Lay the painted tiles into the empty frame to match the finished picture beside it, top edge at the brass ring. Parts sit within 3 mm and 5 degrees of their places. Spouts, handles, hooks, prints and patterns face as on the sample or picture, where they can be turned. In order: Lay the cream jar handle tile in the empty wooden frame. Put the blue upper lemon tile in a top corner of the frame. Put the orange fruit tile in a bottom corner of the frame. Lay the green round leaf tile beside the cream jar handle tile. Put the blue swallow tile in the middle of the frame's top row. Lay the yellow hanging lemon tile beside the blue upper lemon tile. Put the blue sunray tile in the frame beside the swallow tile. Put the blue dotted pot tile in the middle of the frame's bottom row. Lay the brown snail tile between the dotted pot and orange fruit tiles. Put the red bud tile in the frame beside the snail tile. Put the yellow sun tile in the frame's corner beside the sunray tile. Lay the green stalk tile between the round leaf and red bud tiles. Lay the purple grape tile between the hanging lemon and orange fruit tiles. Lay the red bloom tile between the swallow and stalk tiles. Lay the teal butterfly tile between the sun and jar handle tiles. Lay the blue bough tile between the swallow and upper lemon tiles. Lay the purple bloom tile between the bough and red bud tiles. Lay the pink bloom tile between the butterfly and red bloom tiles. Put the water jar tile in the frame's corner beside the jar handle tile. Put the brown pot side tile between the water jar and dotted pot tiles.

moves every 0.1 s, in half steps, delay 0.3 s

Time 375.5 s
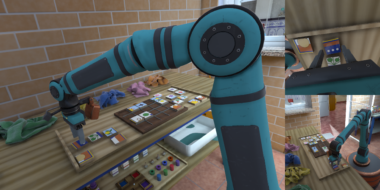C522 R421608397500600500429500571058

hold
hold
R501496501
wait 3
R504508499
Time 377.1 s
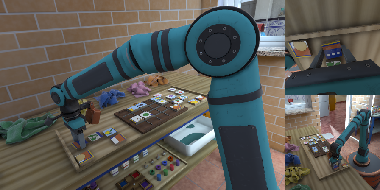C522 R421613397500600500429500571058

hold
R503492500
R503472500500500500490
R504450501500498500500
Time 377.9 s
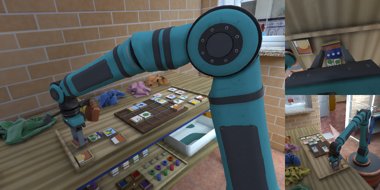C522 R421608397500600500429500570053

R612482552500452500500
R625490557500446500500
R630496559500442500500
R632498562502442499500
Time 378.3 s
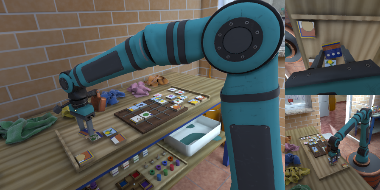C522 R430602402500600500420500560053

R632498562502442499500
R633498563502442499500
R632498561502440500500
R631498562502440500500
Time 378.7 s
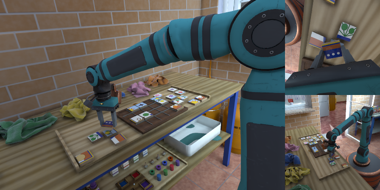C522 R455601413500600499403500526053

R632498561502440500500
R633496562500442500500
R632498562500442498500
R629500562500442498500
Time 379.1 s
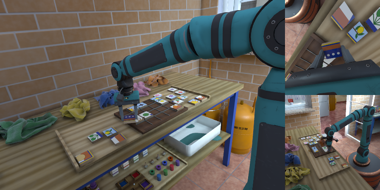C522 R477601424500600500401500490053

R618506557503446499500
R603514550503454499500
R578520536501466498500
R555524525501476498500
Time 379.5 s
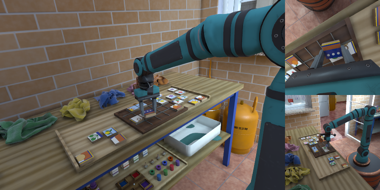C522 R500601435500600499410499456053

R530516514500486500500
hold
hold
R500498497501500498500
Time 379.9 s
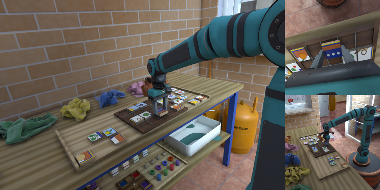C522 R513605442500600500421500438053

hold
hold
R500502500
R500508500
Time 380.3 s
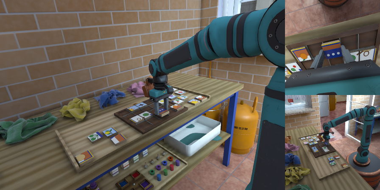C522 R514606442500600500422500437053

R500512500
R498514499
R500514497
R500512497
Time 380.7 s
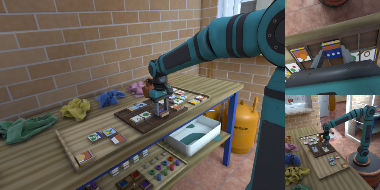C522 R514607442500600500422500437053

R501506498
hold
hold
hold
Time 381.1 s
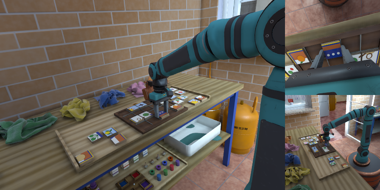C522 R514610442500600500422500437053

hold
hold
R500498497
hold
hold
R500498497500500500510
R500498497500500500505
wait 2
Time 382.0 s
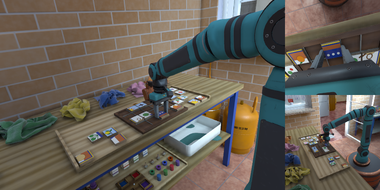C522 R514610442500600500422500437054

R501490498
R502476501
R511466506500506500500
R523464516500516500500
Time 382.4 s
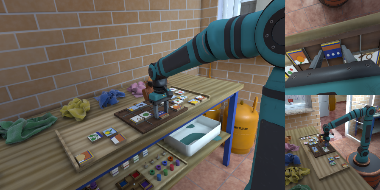C522 R514610442500600500422500437058

R546472532500532500500
R569478552500548500500
R592488567500564500500
R609492579500576500500
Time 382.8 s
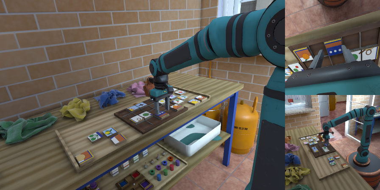C522 R516605444500600500419500441058

R619496586500582500500
R623498590501586498500
R622498590500586498500
R622500591500586498500
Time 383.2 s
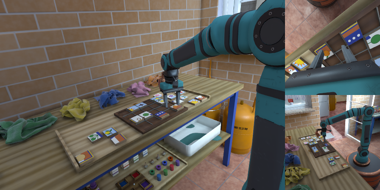C522 R532603456499600500403499477058

R623500589502586498500
R623500589502586498500
R617504585501582497500
R605510576501574497500
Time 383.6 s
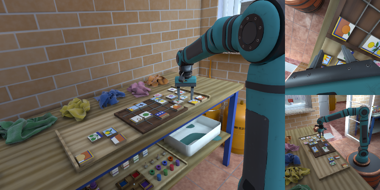C522 R550603470499600499402499522058

R584520561500560497500
R562524544500544497500
R538522527501528499500
R518512513
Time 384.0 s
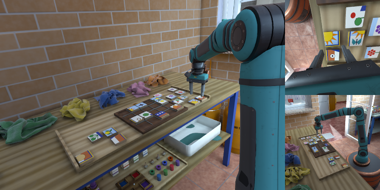C522 R573604486499600500428500570058

hold
hold
hold
R500498497
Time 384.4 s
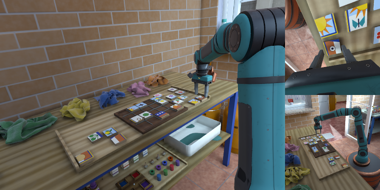C522 R580608491500600500441500581058

hold
R498498496
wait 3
R500508497
R500520497
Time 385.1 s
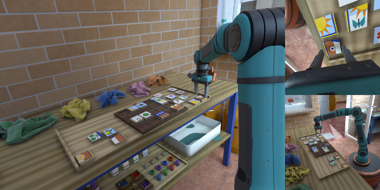C522 R580608491500600500441500581058

R500526497
R498520499
R498510499
R498504499
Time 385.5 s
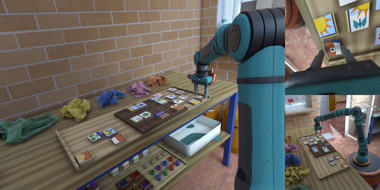C522 R579610491500600500441500581058

hold
R500498497500500500488
hold
hold
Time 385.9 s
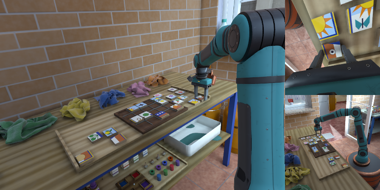C522 R579613491500600500441500581058

hold
R500494497
R500474497500500500490
R498452496
R487438488
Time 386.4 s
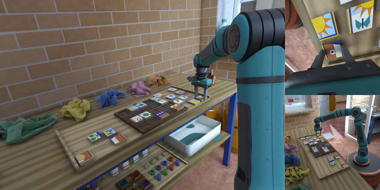C522 R579613491500600500441500581053

R469442475
R443456456500498500500
R421470439
R400484424500496500500
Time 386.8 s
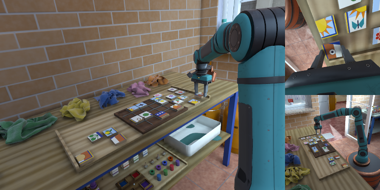C522 R578606490500600500441500581053

R386492415
R380496410
R381496409499498502500
R381498409499496502500
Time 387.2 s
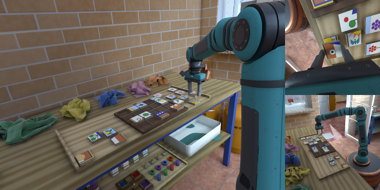C522 R564601480501600500440500580053

R383500410
R393506416
R407512427499498502500
R428520446
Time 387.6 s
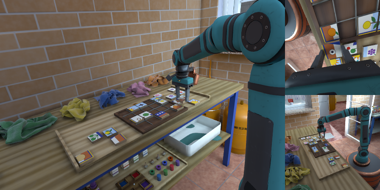C522 R543601465501600500438500579053

R449522462
R473516479
R490508490
hold
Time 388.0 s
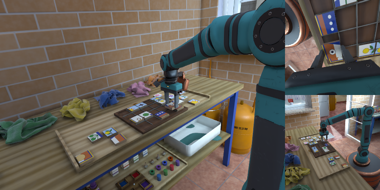C522 R528604453500600500437500578053

hold
hold
R498502499
R498508499
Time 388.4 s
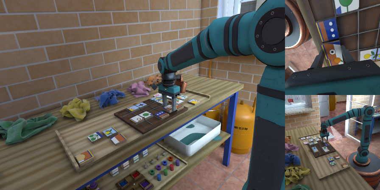C522 R525606451500600499437500578053

R498512499
R500514497
R500512497
R501512498
R501506498
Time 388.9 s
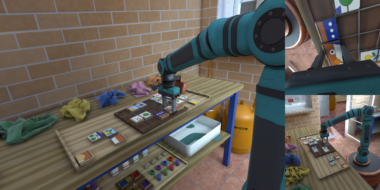C522 R525608451500600499437501578053

hold
hold
R500500497500500500510
R500500497500500500505
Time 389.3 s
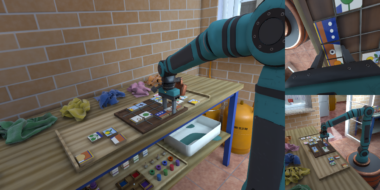C522 R525610451500600500437500578053

hold
hold
R500488500
R500474500
R505464507
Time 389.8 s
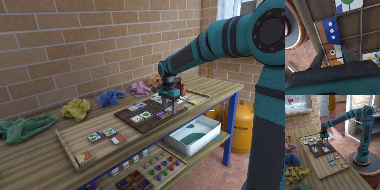C522 R525610451500600500437500578058

R511464519
R522472543
R534480569
R550488591500498500500
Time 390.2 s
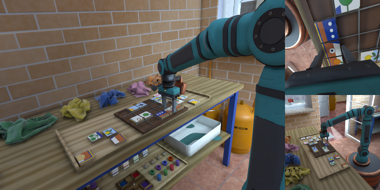C522 R525607451500600500437500578058

R557494608
R559502612
R554510601
R544520582
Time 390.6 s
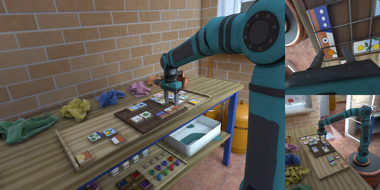C522 R530603462500600499437500578058

R531524559
R519522537
R510512516
hold
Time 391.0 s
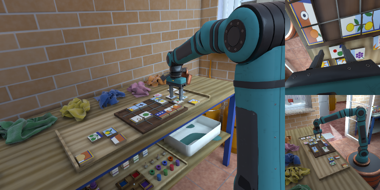C522 R540605480500600499436500577058

hold
hold
hold
R498508496
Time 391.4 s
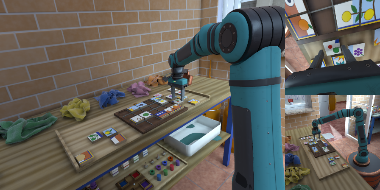C522 R543608485500600499436500577058

R498520496
R500524497
R498520499
R498510499
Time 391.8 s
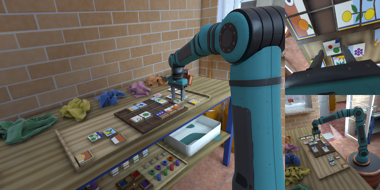C522 R543609485500600500436500577058

R498506499
hold
R500498497500498500488
hold
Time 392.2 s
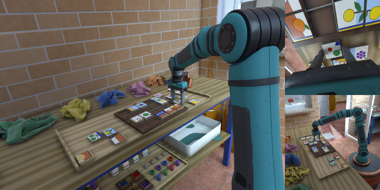C522 R542613485500600500436500577058

hold
hold
R500494497
R500474497501500498490
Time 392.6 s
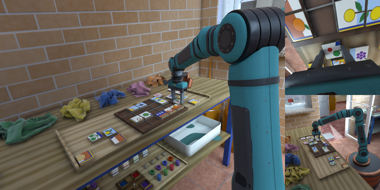C522 R542613485500600500436500577053

R500452497
R494438492500488500500
R484440484500474500500
R471456475500452500500
R461470466500436500500
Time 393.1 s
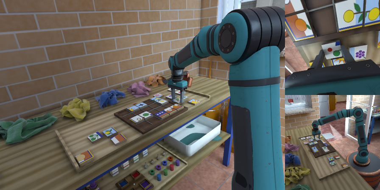C522 R542610485500600500436500577053

R450484457500418500500
R446492450501408502500
R441496448501402502500
R442498447501402502500
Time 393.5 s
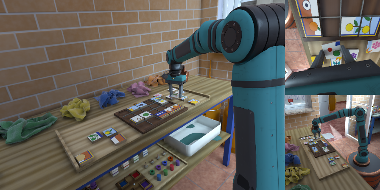C522 R538602482501600500419501559053

R440498447498402500500
R443500447498404500500
R448506453500412500500
R454512460500424502500
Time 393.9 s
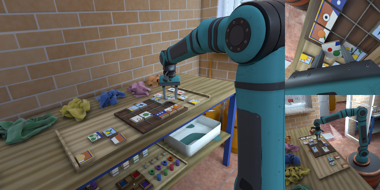C522 R530601475500600500401500513053

R465518469499442502500
R476520478499458502500
R487516487500478500500
R496506492500490500500
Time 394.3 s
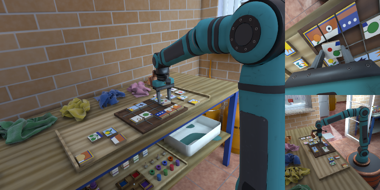C522 R519603465501600500412501453053

hold
hold
hold
R498502499
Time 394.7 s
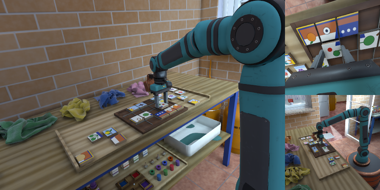C522 R516606463500600500422500437053

R498508499
R498514499
R501514498
R501514498
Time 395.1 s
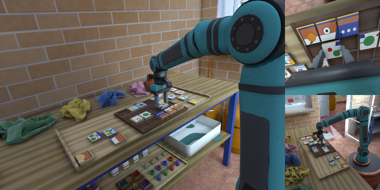C522 R516606463500600500422500437053

R501512498
hold
hold
hold
